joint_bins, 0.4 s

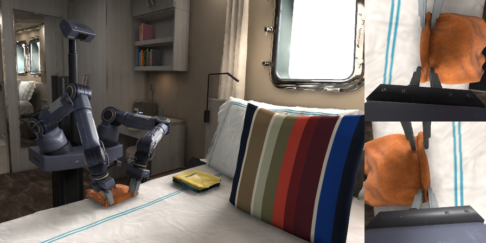R joints -22 67 -35 80 -137 -47 61, 549 -97 18, -2 31 -95, 100 6 0, 14. L joints 27 86 65 82 -84 66 -34, 538 28 18, 1 -32 -95, -100 -6 1, 21. Torso joints 418. Base. Camera 1556 -658 548, -71 69 -15, 70 72 3

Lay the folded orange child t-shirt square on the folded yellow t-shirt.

128 128 128 128 128 128 128 0 128 128 128 128 128 128 129 13 128 128 128 128
